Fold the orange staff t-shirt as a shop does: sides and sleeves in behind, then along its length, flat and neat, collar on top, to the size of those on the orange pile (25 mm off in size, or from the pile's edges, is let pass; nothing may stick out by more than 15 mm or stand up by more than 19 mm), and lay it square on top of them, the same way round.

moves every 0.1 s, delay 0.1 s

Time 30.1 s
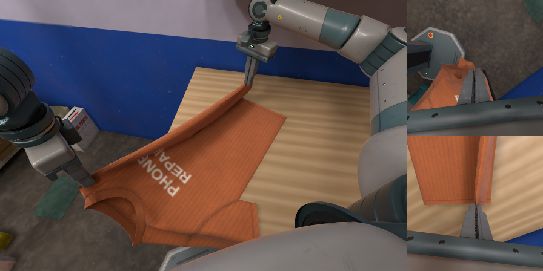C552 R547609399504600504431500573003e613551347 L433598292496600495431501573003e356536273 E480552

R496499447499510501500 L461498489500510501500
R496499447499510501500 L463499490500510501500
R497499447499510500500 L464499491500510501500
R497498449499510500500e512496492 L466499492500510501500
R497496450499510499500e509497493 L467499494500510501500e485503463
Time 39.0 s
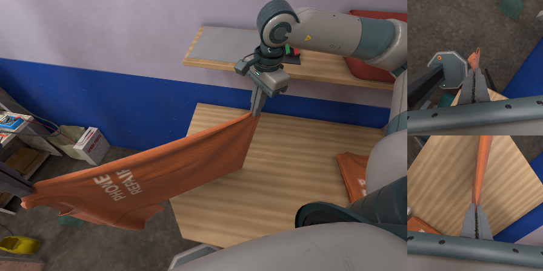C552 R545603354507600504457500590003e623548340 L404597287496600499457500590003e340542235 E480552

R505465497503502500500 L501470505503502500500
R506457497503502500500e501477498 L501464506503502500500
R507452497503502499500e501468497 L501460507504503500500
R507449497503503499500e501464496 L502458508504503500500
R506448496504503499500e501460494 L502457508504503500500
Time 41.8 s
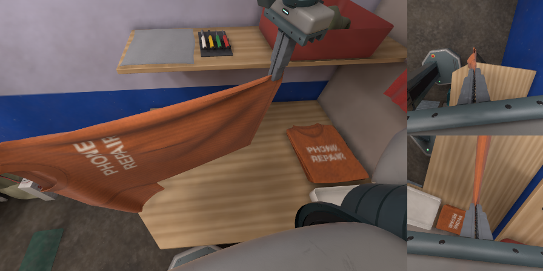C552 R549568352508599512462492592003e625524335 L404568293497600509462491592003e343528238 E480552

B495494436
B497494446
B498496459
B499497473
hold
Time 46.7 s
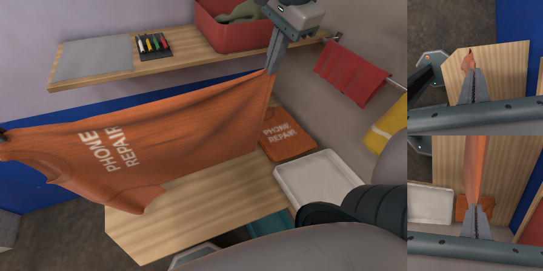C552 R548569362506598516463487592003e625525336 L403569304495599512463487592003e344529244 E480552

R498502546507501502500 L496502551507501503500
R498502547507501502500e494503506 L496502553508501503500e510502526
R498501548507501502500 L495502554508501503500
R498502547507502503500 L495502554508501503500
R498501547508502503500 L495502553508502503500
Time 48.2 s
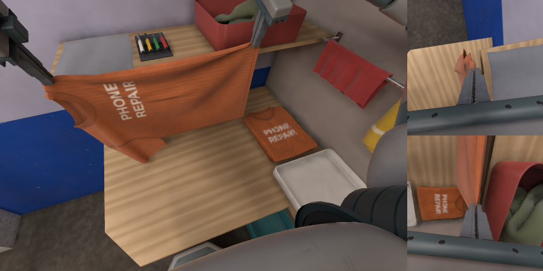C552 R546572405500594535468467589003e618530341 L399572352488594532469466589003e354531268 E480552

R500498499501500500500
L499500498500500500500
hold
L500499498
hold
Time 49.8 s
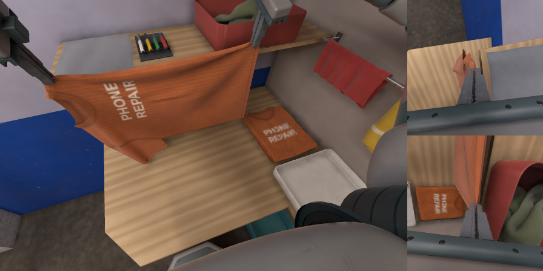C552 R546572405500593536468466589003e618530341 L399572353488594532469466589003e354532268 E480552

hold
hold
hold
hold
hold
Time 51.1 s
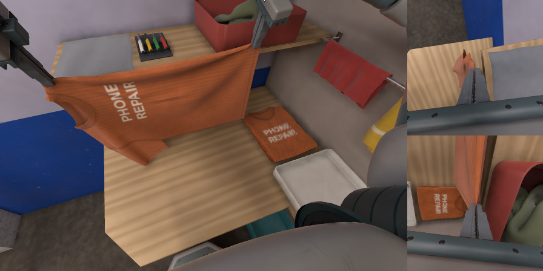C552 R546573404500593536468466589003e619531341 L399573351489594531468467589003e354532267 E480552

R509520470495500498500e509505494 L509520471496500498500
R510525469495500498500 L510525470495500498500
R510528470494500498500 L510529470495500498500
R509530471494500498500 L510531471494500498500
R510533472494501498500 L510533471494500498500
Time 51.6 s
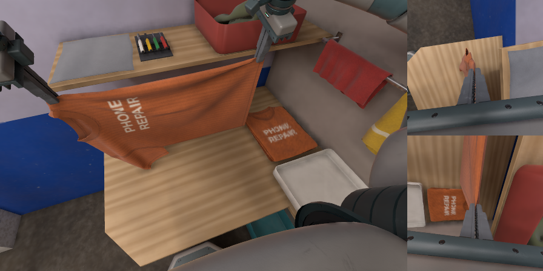C552 R550581394502595530467472590003e624533338 L403581341491596526467472590003e351536264 E480552

R509534472494500498500 L510533472494500498500
R510533471494500498500 L510534471494500498500e496515495
R510532471494500498500 L510532471494501498500e496512494
R510531470494500498500 L510532470494501498500
R510532470494500498500 L510531470494500498500
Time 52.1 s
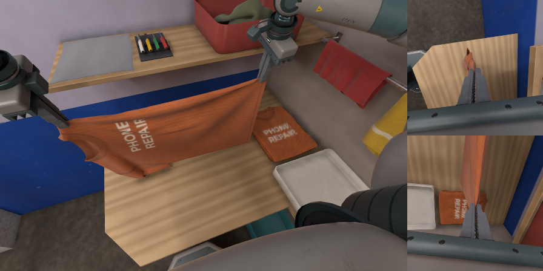C552 R553594384505597523467480592003e628538335 L406594331493598519467480592003e349542261 E480552

R510531469494500498500 L510531469494500498500
R510531469494500498500 L511531469493500497500
R511530469493500498500e507509494 L511530468493500497500
R512528468493500498500e506508494 L512529467492500497500
R512527467492500497500e505505495 L512527467492500497500
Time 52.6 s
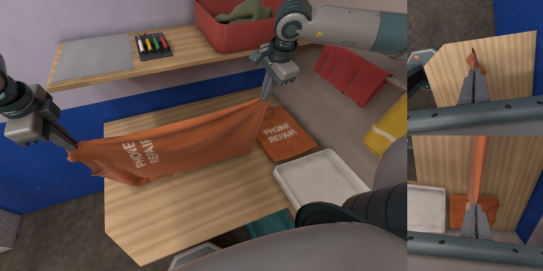C552 R558607372507599514466489593003e633543332 L411607319497599510466490594003e347548258 E480552

R512525465492500497500e505506495 L512526466492500497500
R512524465492501497500e505507495 L512525465492500497500
R512523464491501497500 L512524464492500497500
R513523463491500497500 L513523463491500497500
R513522463490500497500 L513522463491501497500
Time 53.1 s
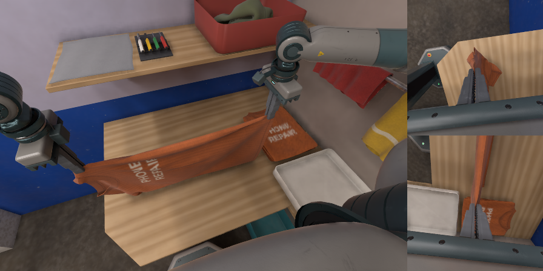C552 R562616360511599505467499594003e635545329 L415616308500600501466499594003e347552257 E480552

R514522463490500497500 L513521462490500497500
R513521462490500496500 L513521462490500496500
R513521462491500496500 L513521462490500496500
R513519462491500496500 L513520462491500496500
R514519462491500497500 L514519462491500497500
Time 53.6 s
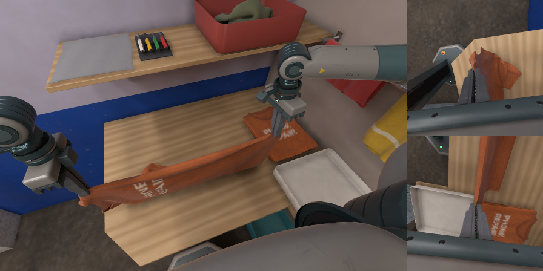C552 R567625347515599493467512594003e637548327 L420624294504599489466512593003e346558255 E480552

R514517462491500497500 L514517462491500497500
R513517463491500497500 L513516463491500497500e501512497
R512515466492500497500 L512515466492500497500e500510496
R511513469493500497500 L511514468493500497500
R510511471493500498500 L510512472494500498500
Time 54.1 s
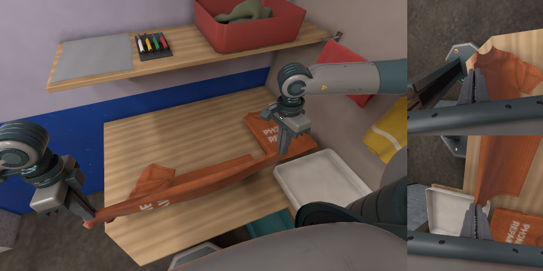C552 R572633332519596481467524591003e640552324 L426632279508597477467525591003e346564253 E480552

R509510474494500498500 L509510474494500498500
R508508477495500498500 L508508477495500498500
R506507481496500498500 L507507480496500498500
R505505484496500499500 L505505484496500498500
R504503487497500499500 L504504487
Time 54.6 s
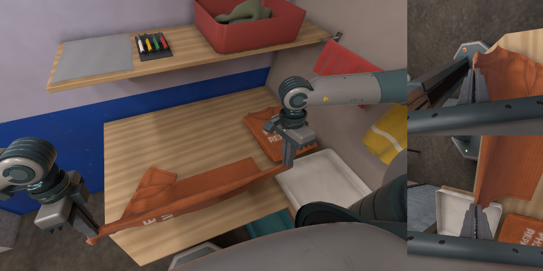C552 R575637324522594475468531590003e641554322 L429636271511595471468531589003e346567252 E480552

R503502491 L502502491
hold
hold
R500499498
hold
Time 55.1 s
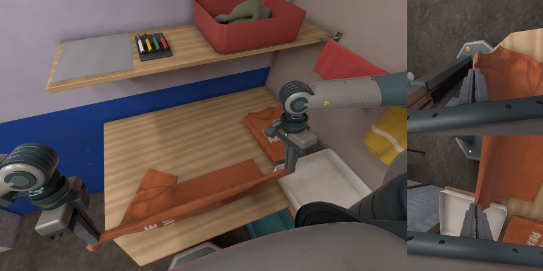C552 R576638321522594473468533589003e642554321 L430637268512594469468534589003e346569251 E480552

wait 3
L500500499
R500499499499500500500 L500500499499500500500
hold
L499500499
hold
hold
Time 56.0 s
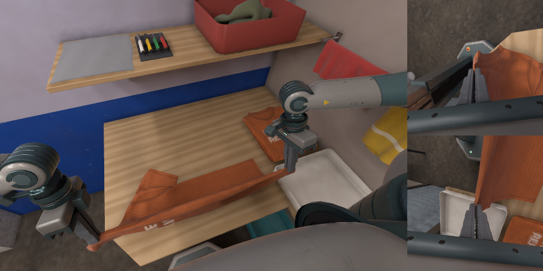C552 R576638321522593472468534589003e642554321 L430638268512594468468534588003e346569252 E480552

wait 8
R499499502500500499500 L499499502
R498498506 L498499505
R496498511501499499500 L496498510501500500500
R494497516 L495498514
R492498522502499500500e488497514 L493498519502500501500
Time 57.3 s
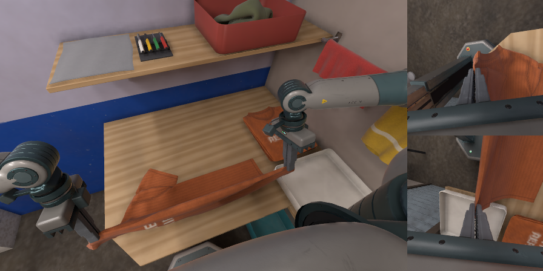C552 R576638323523593472468534589003e641554323 L429637270512594468468534588003e346569252 E480552

R490498526e487495516 L491498522502500501500
R489498529502499501500 L490499525503500501500
R489498530503499501500 L489499527
R489500530503500501500 L489501528503500501500
R489502529504500501500 L489502529503500501500
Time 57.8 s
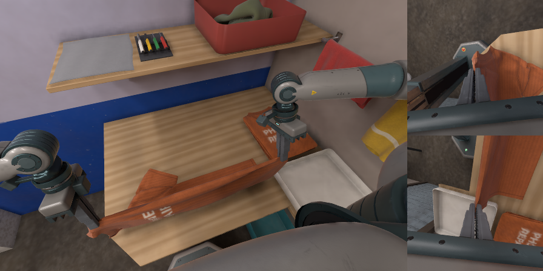C552 R573637332523594474467532589003e637553328 L426637278511595470468532589003e347567253 E480552

R489505529 L489506529503499501500
R490508528503500501500 L490509528503500501500
R490512526 L491512525
R491516523 L492516522502500501500
R492520519 L492520519
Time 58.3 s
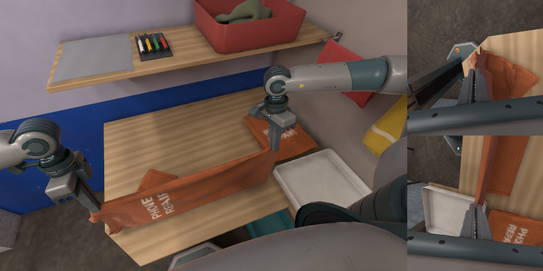C552 R568640344521595478467529590003e632554332 L422640289510596473467528590003e348568256 E480552

R493523517501500500500 L492524517e505508507
R494525516 L493526516
R494526516 L493526516
R494526517 L493526517
R493525517 L493525518500500500500
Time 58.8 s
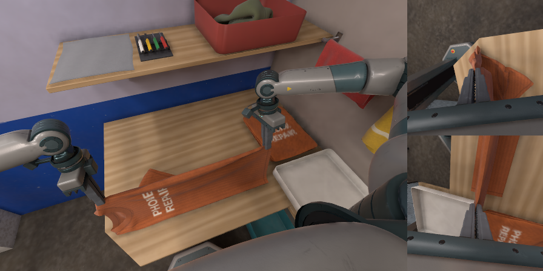C552 R566648351521595478467528590003e627558337 L419649297510596474467528590003e350571258 E480552

R493524518e481508514 L493524518
R493523519500500500500 L493524519
R493523519 L493523518500500500500
R493523519499500500500 L492523519
R493523519 L492523519499500500500
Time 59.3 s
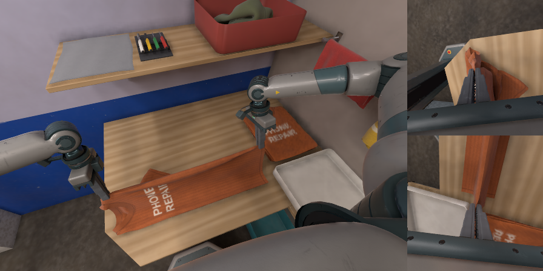C552 R563658358521595478467528590003e621561341 L417658304510596474467528590003e353576261 E480552

R493522519 L492523519
R492522520499500499500 L492523519499500500500
R492522519 L493523519499500499500
R492522520 L493522520
R492522520499499499500 L492522520499500499500
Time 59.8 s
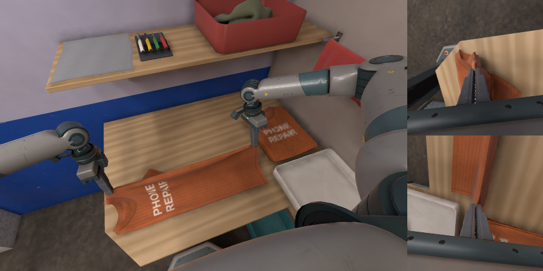C552 R560667366522595476467530590003e613566346 L414667311510595472467530590003e356580266 E480552

R492522520 L492522520499500500500
R492522520499500499500 L492522520498500500500
R492521520498500499500 L492521521
R493521520 L492521521498500500500e518509519
R492520521498500499500 L492521521e518509519
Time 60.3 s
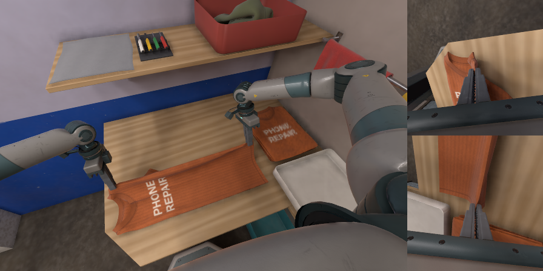C552 R557676374523594474467532589003e604571349 L411676320511595469467533589003e361585271 E480552

R492520522 L492521521498500499500e520509520
R492520522498500499500 L492520521498500499500
R492519522498500499500 L491519522498500499500
R491518522498500499500 L492518522498500499500
R491517521498500499500 L492517522498500499500
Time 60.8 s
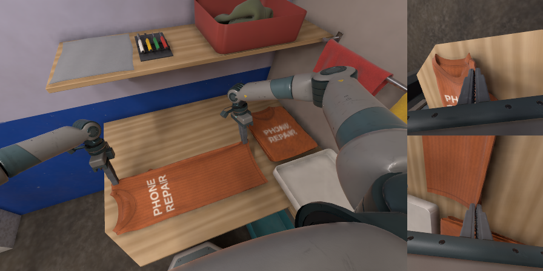C552 R554684382524593471468536588003e593577352 L408684328513593466468536588003e368588278 E480552

R492515520498500499500 L492515520498500500500
R493513518498499499500 L492514518498500500500
R494511516 L493512516
R494509515499500499500 L494510515499500500500
R495507513499500499500 L495508513499500500500
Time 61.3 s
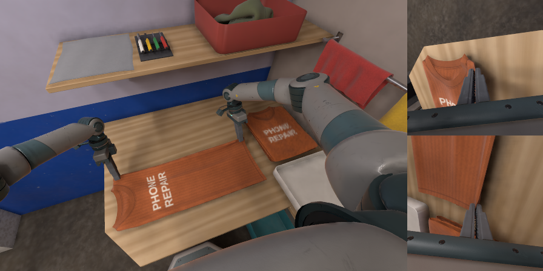C552 R551691390525591468468539586003e580584354 L405691336514592463468539586003e377592285 E480552

R496506511 L496506511
R497505508 L496504509
R497503506 L497503507
R498501504
hold
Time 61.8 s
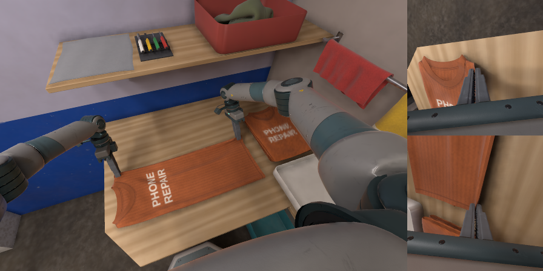C552 R550693395526591467468540586003e571588354 L403693341514592463468540586003e384594289 E480552

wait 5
L500498499
hold
Re494503501 Le504502505
Re497504502 Le502504504
Re499505503 Le499506503
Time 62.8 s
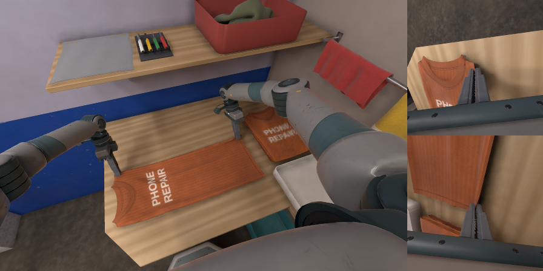C552 R549694396526591467468540586003e569588354 L403693341514592463468540586003e384594290 E480552

R500498498499500500500e502507503 Le497507502
Re503508503 L500498498499500499500e496509502
R500497498e505509503 Le495510502
Re506509503 Le495511501
Re506510503 Le494512501
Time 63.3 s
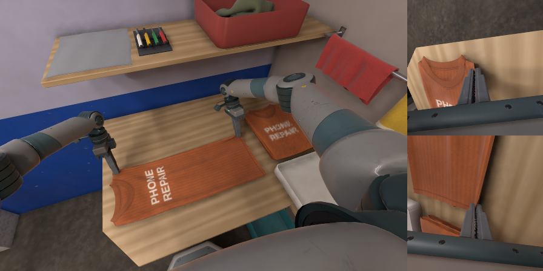C552 R549688396526591467468540586003e573584356 L403688341514592462468540586003e382591289 E480552

Re507511503 Le493513500
Re507512503 Le493514500
Re507514503 Le493515500
Re507514503 Le493516500
Re506515503 Le493516500
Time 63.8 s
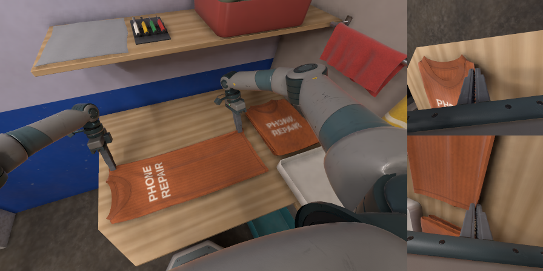C552 R549678396526591467468540586003e578577357 L403678342514592462468540586003e377585288 E480552

Re506515503 Le493516500
Re506516502 Le494517500
Re505516502 Le495517501
Re504516502 Le495516501
Re504516502 Le496517501
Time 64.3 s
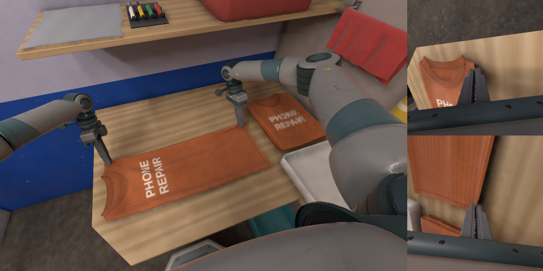C552 R549666396526591467468540586003e582570357 L403666342514591462468540586003e373579287 E480552

Re503516502 Le496516501
Re503516501 Le497516501
R500499499e502515501 Le498515502
Re501514501 L500499499e498514502
Re500513501 L500500499e499513502
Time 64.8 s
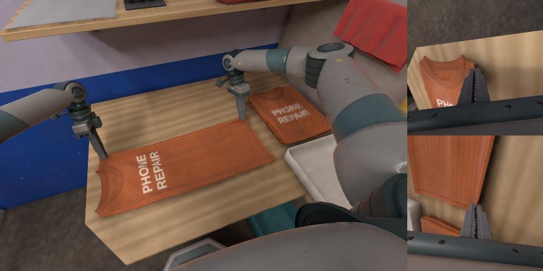C552 R549654396526591467468540586003e586564358 L403654342514591462468540586003e370573287 E480552

Re499512501 Le499512502
hold
R500499499e498510501 Le501510502
Re498509501 Le501508502
hold
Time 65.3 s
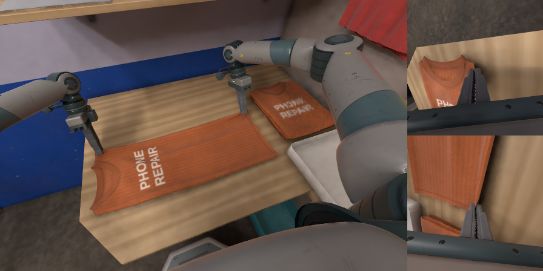C552 R549646396526591467468541586003e587559358 L403646342515591462468541586003e369569286 E480552

L500500499
hold
hold
hold
R500501499 L500500500
R499502500499500499500 L499501501499500500500
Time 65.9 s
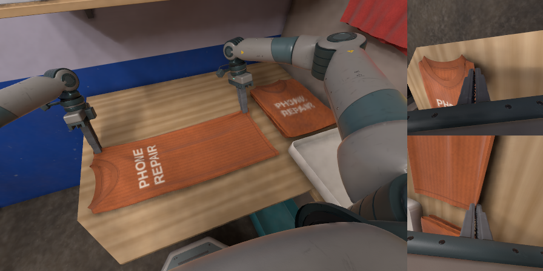C552 R549644396526591466468541586003e588558358 L403644342514591462468541586003e369568287 E480552

R499503502498499499500 L498502504
R498503503 L497504506498500499500
R498504504497499499500 L497505508497499499500
R498504504497499499500 L497505508497499499500
R499504504497499498500 L497504508497499500500
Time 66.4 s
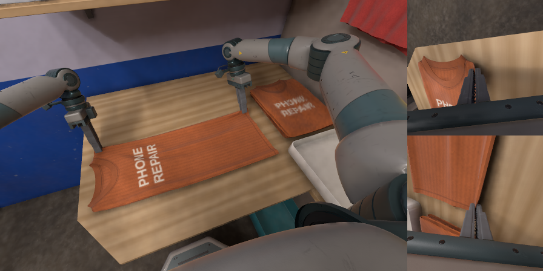C552 R549645397526590465468543585003e585559359 L402645344515590460469543585003e371568289 E480552

R499504504497499498500 L497504507497499500500
R498503503 L497503506
R499502502 L498503504498500500500
R499501501 L498501502
hold
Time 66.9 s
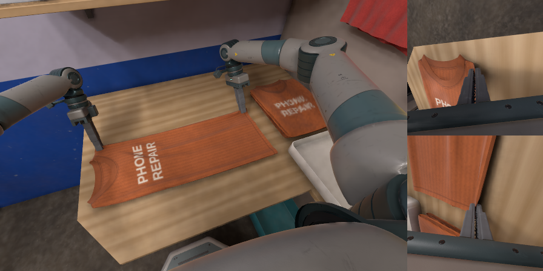C552 R548647399528588462468546583003e579561359 L401647347516589457468546583003e376570293 E480552

L500499500500500500500
L500499499
hold
hold
R501496496500502501500 L500497496501502500500
R503492493501503501500 L501493493502503500500
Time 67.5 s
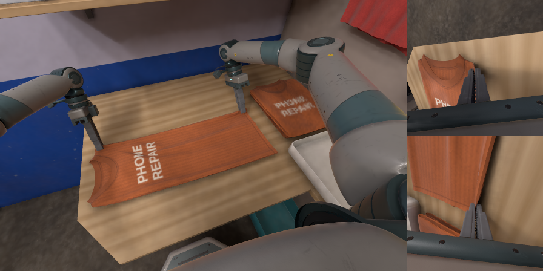C552 R548647399529588462468546583003e578561360 L401647347516589457468546583003e376570293 E480552

R505486488502503502500 L503487488503503500500
R506481483503502502500 L505481484504502501500
R508476478504501502500 L507476479504501501500
R509472474504501502500 L509473476505500501500
R510470472504501502500 L509471473504500501500
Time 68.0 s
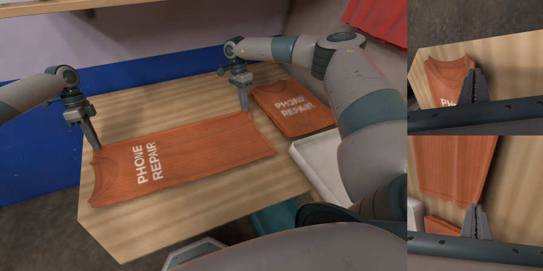C552 R550642394526590465469542585003e587558358 L402642342514591461470542586003e371567289 E480552

R511469470504501502500 L510470471504500501500
R511470469504501501500 L510470470503500501500
R511470468503501501500 L511470470503500501500
R511470468503501501500 L511470470503500500500
R511469469 L510470470503501500500e485483483
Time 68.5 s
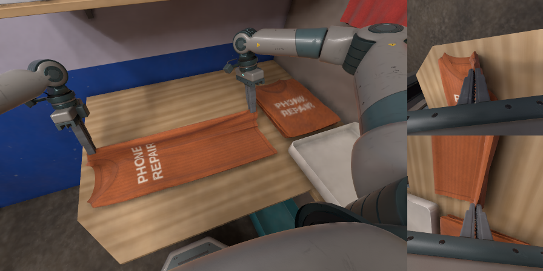C552 R554631383523593470469536588003e603551352 L406631332512593466469536588003e361562279 E480552

R511469469502500501500 L510469470503501500500e486484483
R511469469502500501500 L510469470502501501500e488484485
R511469469502500501500 L510469470502500501500e488485484
R511468470502500501500 L510469471502500501500
R511468470502501501500 L510469472502500501500
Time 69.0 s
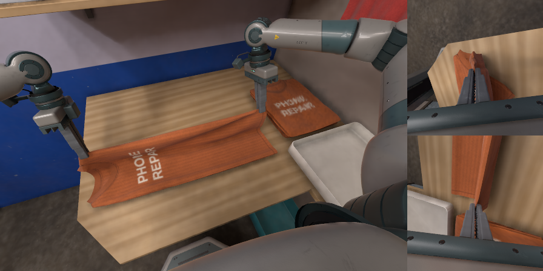C552 R558619372522594474469532589003e615546346 L410619322510595470469532590003e355556272 E480552

R511467471502501500500 L510468473
R511467471502501500500e519486485 L509467473501501500500
R510466472 L509466474501501500500
R510465472501501500500 L508466475
R509466473 L507466476501501500500
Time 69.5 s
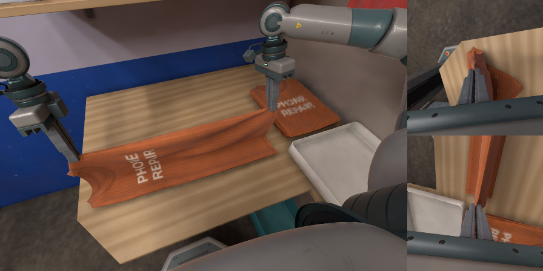C552 R562607362521595477469529591003e624541340 L414607312510596472470529591003e352550267 E480552

R508467475501501500500 L507468479
R508470478 L506470481501501500500
R507473481 L505474484
R506477484 L504477487
R504481487 L503481489
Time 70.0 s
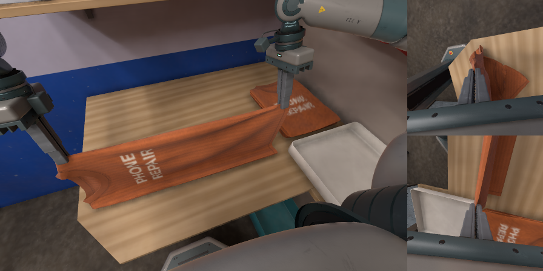C552 R565595354520595478470528591003e629538335 L416596305509596474470528591003e350544264 E480552

R503485490 L503485492
R502490493 L502491494
hold
hold
hold
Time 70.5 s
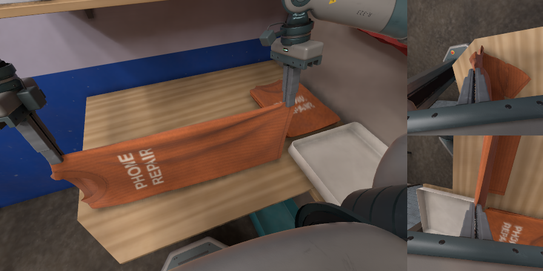C552 R566591351520595477470528591003e631536333 L417591303509596473470528591003e350541263 E480552

hold
hold
hold
hold
hold
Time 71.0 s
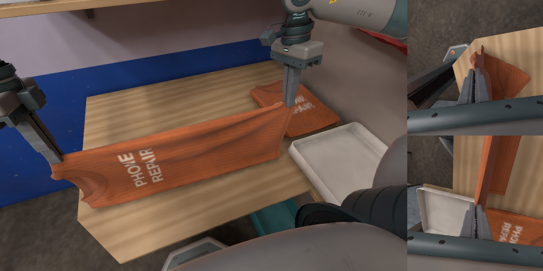C552 R566591351520595477470528591003e631536333 L417591302509596473470528591003e350541263 E480552

hold
hold
hold
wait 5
R499501500501501501500 L499501501501501501500e501495501
R498504501 L499503503e502492502
